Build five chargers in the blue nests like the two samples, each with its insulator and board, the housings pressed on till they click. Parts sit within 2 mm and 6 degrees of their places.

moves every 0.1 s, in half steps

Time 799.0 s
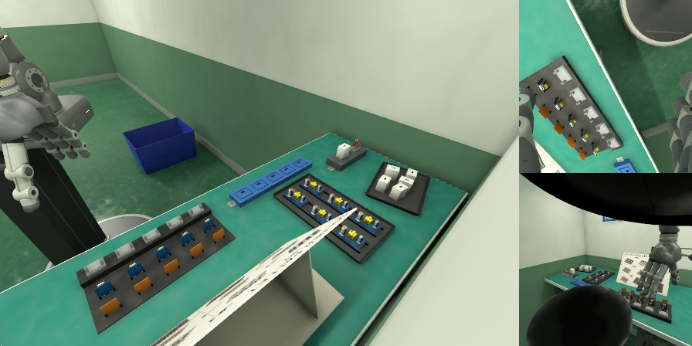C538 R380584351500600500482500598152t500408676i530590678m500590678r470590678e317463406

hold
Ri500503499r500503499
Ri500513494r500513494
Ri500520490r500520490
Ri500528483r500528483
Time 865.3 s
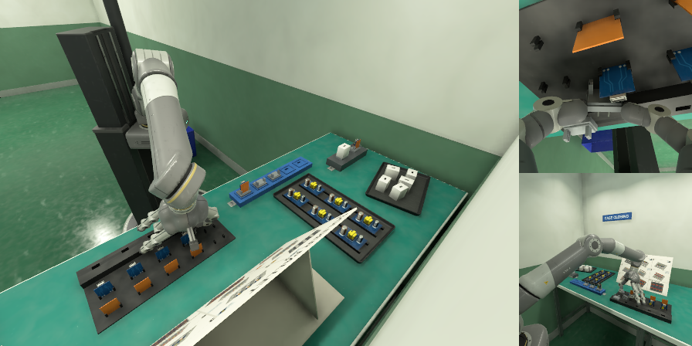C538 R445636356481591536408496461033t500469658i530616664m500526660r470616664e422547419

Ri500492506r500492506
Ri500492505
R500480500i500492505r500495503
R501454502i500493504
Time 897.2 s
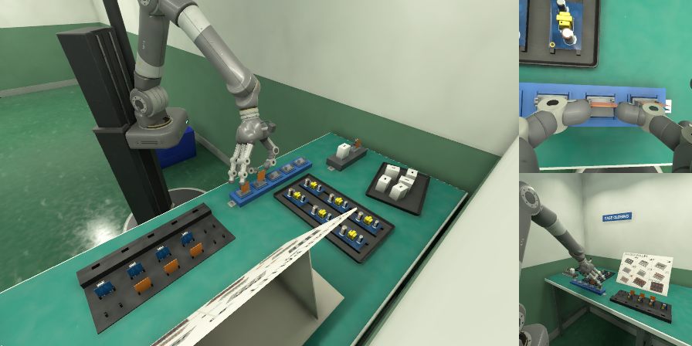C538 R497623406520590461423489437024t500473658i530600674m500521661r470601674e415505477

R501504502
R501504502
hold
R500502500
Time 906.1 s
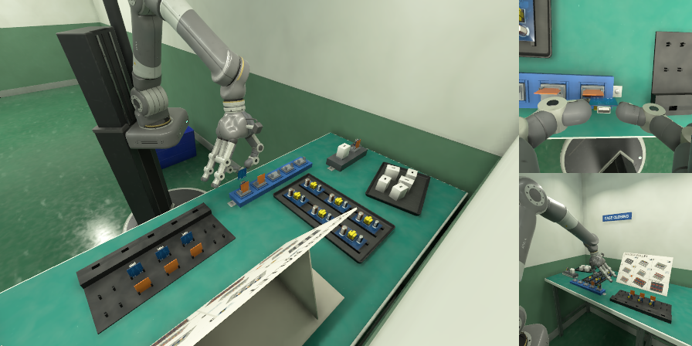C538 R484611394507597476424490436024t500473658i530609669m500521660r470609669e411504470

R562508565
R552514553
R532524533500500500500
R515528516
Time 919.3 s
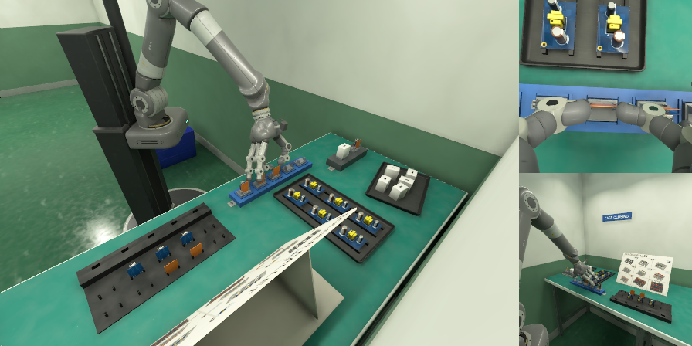C538 R510627416528588462423497436024t500473658i530601673m500521660r470601673e421507479

hold
hold
Rt500502499m500497499
R500498500t500499500m500499500
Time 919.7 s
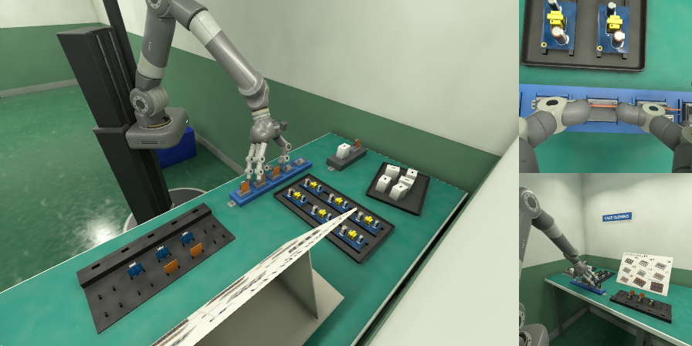C538 R510627416528588462423497436024t500473658i530601673m500521660r470601673e421507479

Rt500498500m500502500
Rt500497500m500503500
Rt500497500i500504498m500506500r500504498
Rt500499500i500513492r500514492
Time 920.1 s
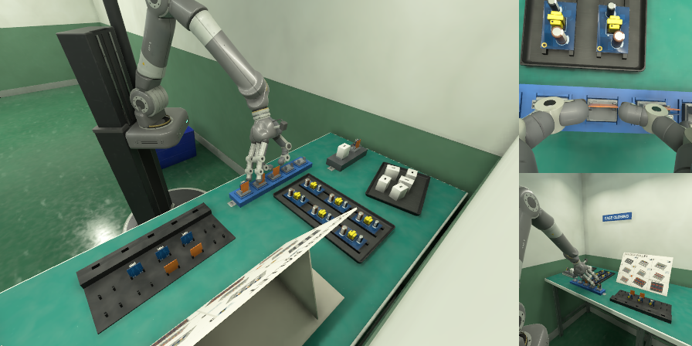C538 R510627416528588462423497436031t500470658i530603672m500524660r470603672e421507479

R500496500t500499500i500516490m500504500r500516490
R500474500t500493501i500515490m500509500r500515490
R496448498t500493500i500511492r500510492
R482434484t500495500i500508494r500507494
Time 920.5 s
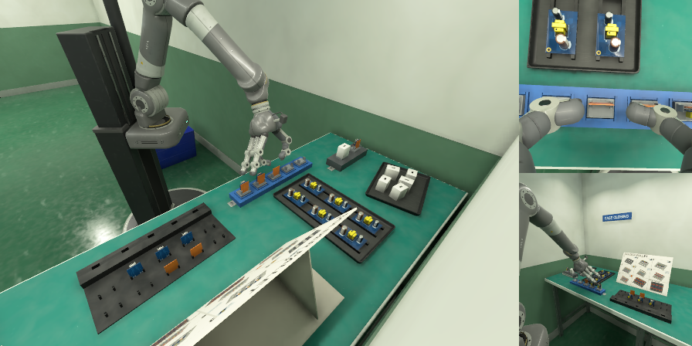C538 R509619416528588462423497436044t500465658i530620661m500533660r470620661e417505480

R467434465501498502500i500505496r500505496
R444456440502498503500i500503497
R424484420504500502500
R414498412504500502500i500501499
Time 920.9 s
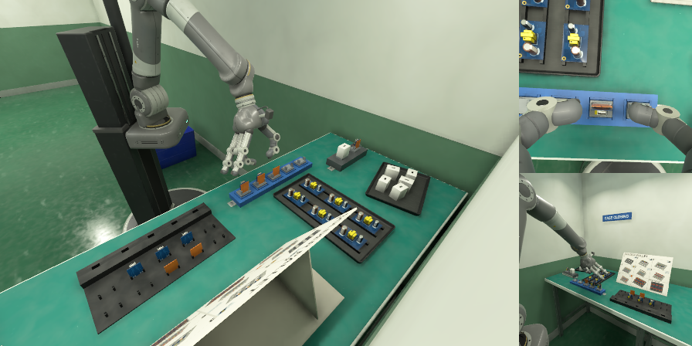C538 R495611401527589464424497435047t500464658i530621660m500534660r470624658e407502477

R413498411502500503500i500504496
R413500411504498505500
R413500411i500504496
R413500411502500503500
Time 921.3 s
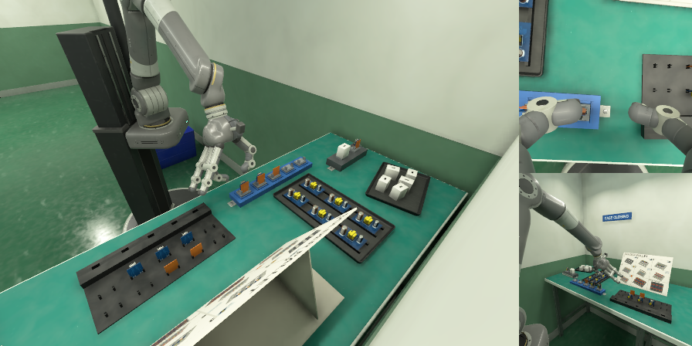C538 R476611381525591467425497434047t500464658i530622659m500534660r470624657e402501471

R413500413504500505500
R414500412505500503500
R413500411504500502500
R413498411502498503500e484514451
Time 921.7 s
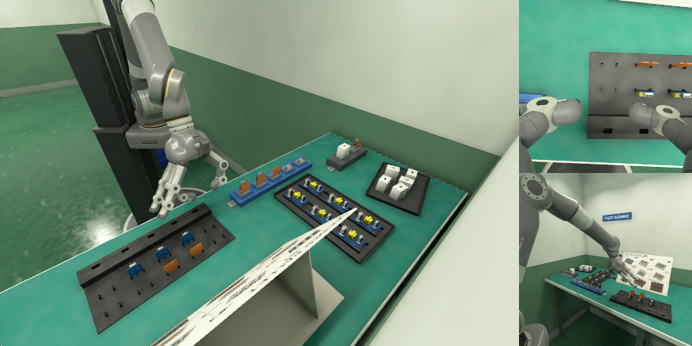C538 R456611362523593470425497434047t500464658i530622659m500534660r470624657e400503462

R413500413502498503500e483516447
R412500412502500503500e488520446
R413500411502500503500e488524443
R414502412502500503500e487528439
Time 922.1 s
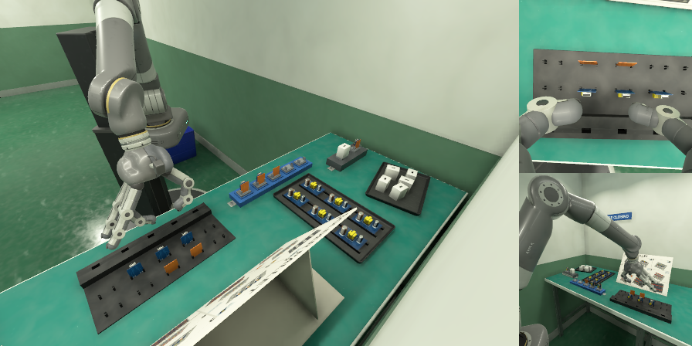C538 R437611342521594473426497433047t500464658i530622659m500534660r470624657e396508450

R416506414502500503500e486530437
R422524422e484534436
R436544436501500502500e487538439
R460560460e493534452
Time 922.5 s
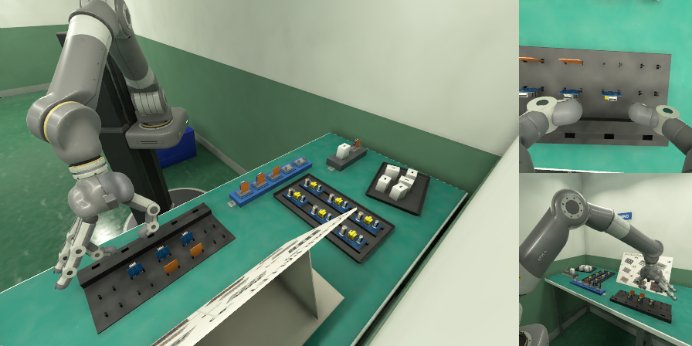C538 R421618326520595475426498432047t500464658i530622659m500534660r470624657e393516435

R482566481500500503500e499526467
R493558495
R500544500
R501522502
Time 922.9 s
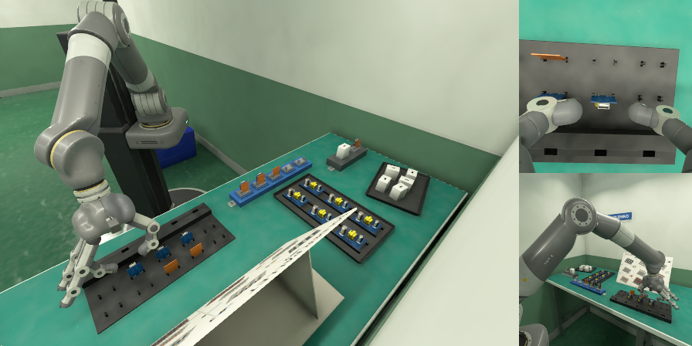C538 R419630324519595475426497432047t500464658i530622659m500534660r470624657e393521429

hold
hold
hold
R499508498500502500500t500503500i500503497m500496500
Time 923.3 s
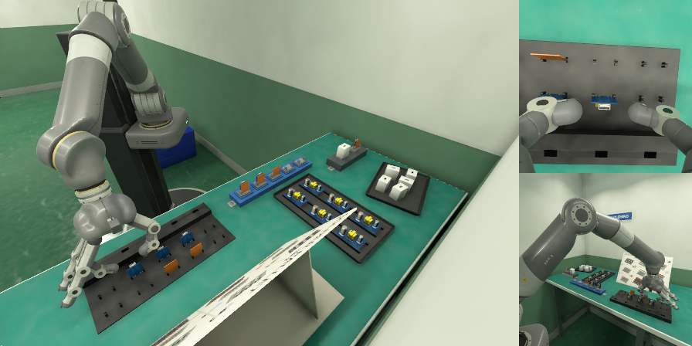C538 R420630324519595475426497433047t500464658i530622659m500534660r470624657e393521429

R497516500t500504500m500495500
R498518501500502500500m500495500
R498516501t500506500i500503497m500495500
R500510500t500506500m500495500
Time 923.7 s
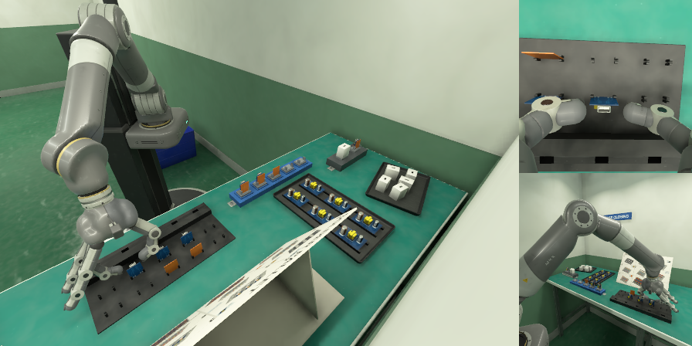C538 R419634324519595475425497434036t500469658i530621660m500528660r470624657e394522428

Rm500495500
R500500500t500503500m500495500
Rt500503500m500495500
Rt500503500m500495500
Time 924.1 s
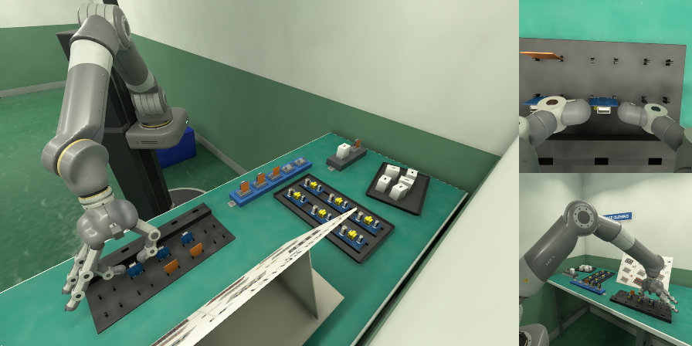C538 R419634324519595475425497434026t500473658i530621661m500522660r470624657e394522428

R500500500t500503500m500495500
Rt500499499m500499499
Rt500501498i500502498m500496498r500498502
R500496500t500502498i500498501m500495497r500494505
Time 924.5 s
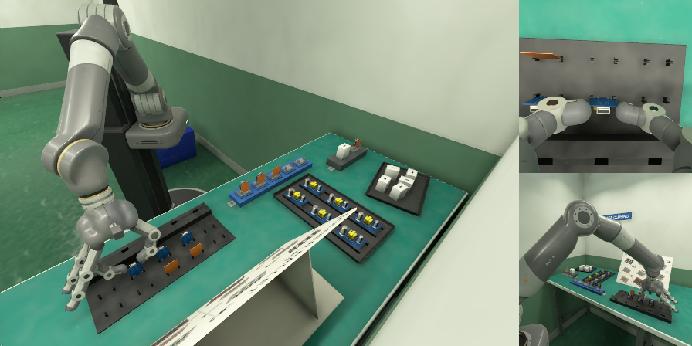C538 R419634324519595475425497434024t500473658i530620661m500521660r470624658e394522428

R500474500i500495504r500493506
R501446502t500504499i500495504m500495498r500492506
R504424505i500497502r500492506
R509416511i500499501r500492506
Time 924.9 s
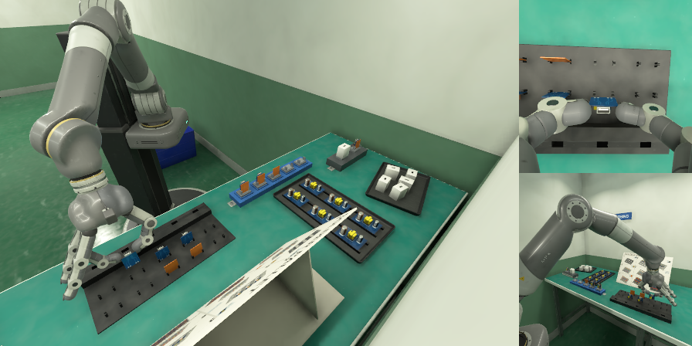C538 R420621325519595474425497434024t500473658i530611669m500521660r470614666e394518432

R533424535501500502500t500504498m500494498r500492505
R559442561502500503500i500501499r500493505
R578470578501502504500
R584492586501502504500r500495503
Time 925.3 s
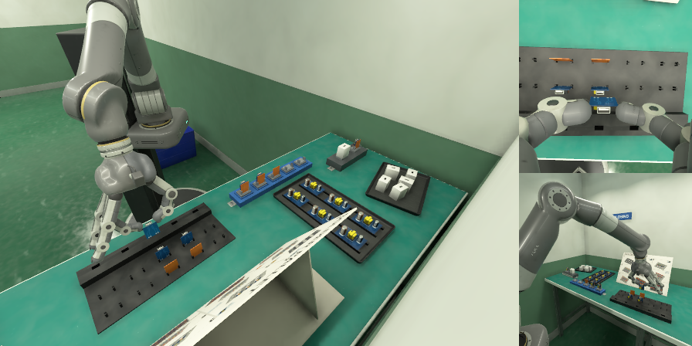C538 R433611339517595474425496434024t500473658i530607671m500521661r470607671e397511444

R587500589501500504500r500499501
R585500588501500504500
R586500588502500503500
R587500589502500503500m500494497r500504497e514488540
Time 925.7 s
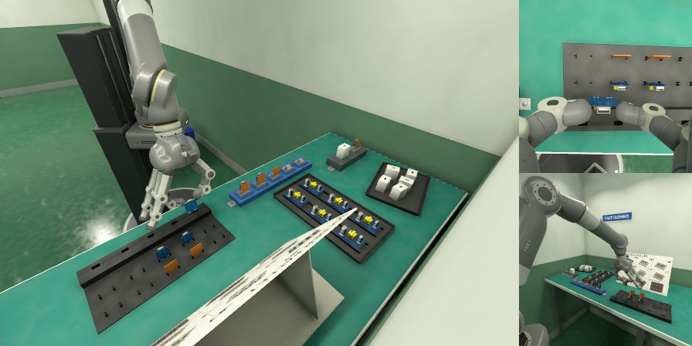C538 R453611359514596475425494435024t500473658i530606671m500521661r470607671e402506457

R586500588501500504500e514490537
R586500588501500504500e519494533
R586502588502502506500r500499500
R586500588r500497502
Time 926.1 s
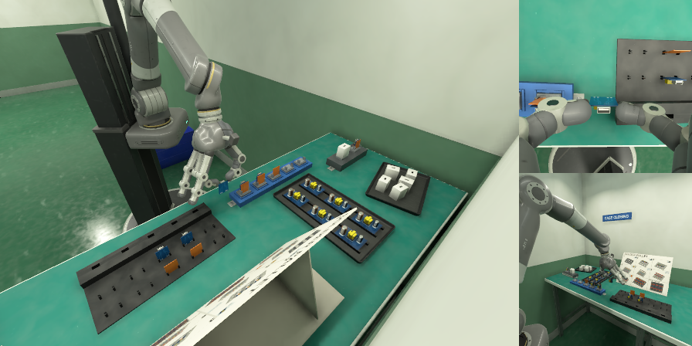C538 R472611378510596475424491436024t500473658i530606671m500521661r470609669e406504465

R587498589502500503500r500496503
R584500589502500503500r500495503
R586502588501500504500r500498501
R584500586r500501499
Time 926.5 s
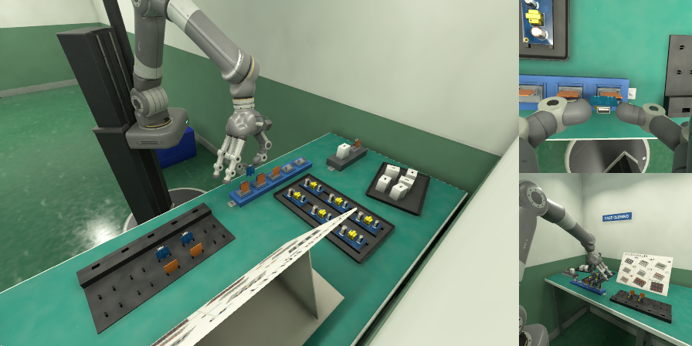C538 R491611398507597475424489436024t500473658i530606671m500521661r470604672e413505470

R579500583501500502500r500500499
R574502577501500502500
R562508565501500502500r500497502
R550516553501500502500r500496502
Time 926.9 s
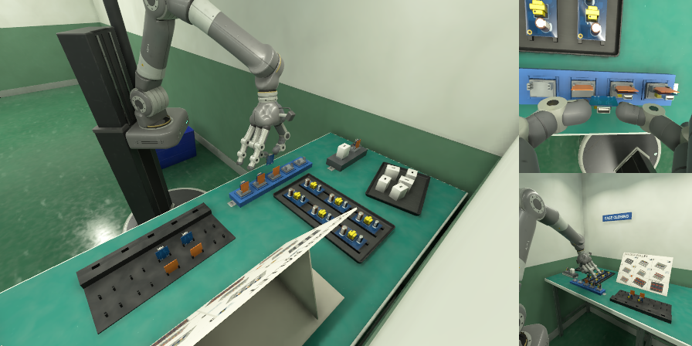C538 R506612414506597476424489436024t500473658i530606671m500521661r470604672e420508474

R533522532
R515528516
R505518506
R501506502
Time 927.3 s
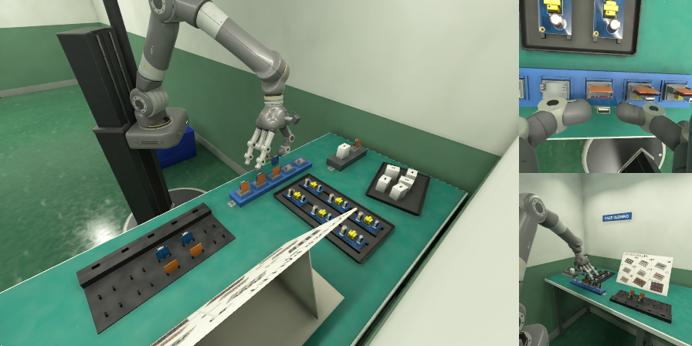C538 R509617418506597476424489436024t500473658i530606671m500521661r470600674e425510475

hold
hold
R500514500502502499500
R502526499
R502526499502502499500
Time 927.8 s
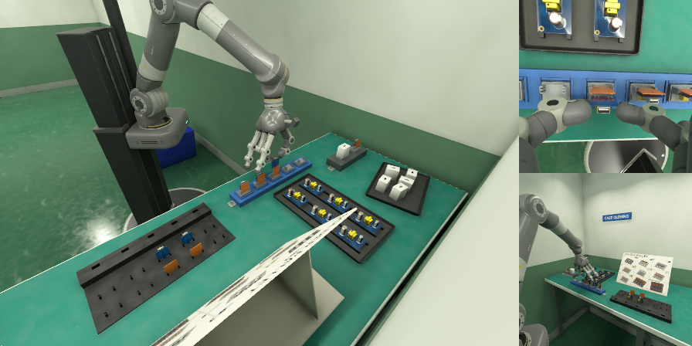C538 R510620418506597477423490437024t500473658i530606671m500521661r470600674e426510474

R500520500
R500514500
R500510500
R500506500
